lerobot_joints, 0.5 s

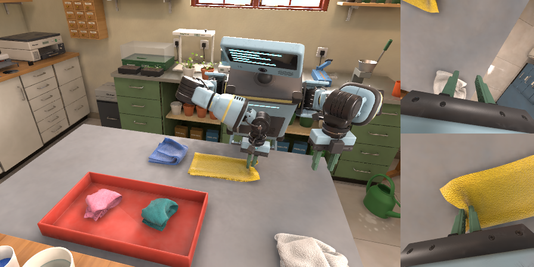R joints 145 12 -108 104 106 -76 87, 447 -17 835, 1 -7 -100, 0 -100 7, 9. L joints 147 23 -95 62 -74 103 49, 627 194 1008, 0 1 -100, -18 98 1, 38. Torso joints 286. Base. Camera 1313 -56 1476, -85 -18 -50, -22 98 2
{"right_j1.pos": 144.8, "right_j2.pos": 12.5, "right_j3.pos": -108.1, "right_j4.pos": 104.5, "right_j5.pos": 105.8, "right_j6.pos": -76.5, "right_j7.pos": 86.5, "right_grip.pos": 8, "left_j1.pos": 147.1, "left_j2.pos": 23.4, "left_j3.pos": -95.5, "left_j4.pos": 61.6, "left_j5.pos": -73.8, "left_j6.pos": 103.3, "left_j7.pos": 49.0, "left_grip.pos": 35, "t1.pos": 286.0, "forward.pos": 0.0, "left.pos": 0.0, "turn_left.pos": 0.0}

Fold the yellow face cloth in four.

{"right_j1.pos": 148.4, "right_j2.pos": 21.8, "right_j3.pos": -104.5, "right_j4.pos": 109.2, "right_j5.pos": 109.5, "right_j6.pos": -75.9, "right_j7.pos": 82.7, "right_grip.pos": 4, "left_j1.pos": 147.1, "left_j2.pos": 23.4, "left_j3.pos": -95.5, "left_j4.pos": 61.5, "left_j5.pos": -73.7, "left_j6.pos": 103.3, "left_j7.pos": 49.0, "left_grip.pos": 35, "t1.pos": 285.7, "forward.pos": 0.0, "left.pos": 0.1, "turn_left.pos": 0.0}
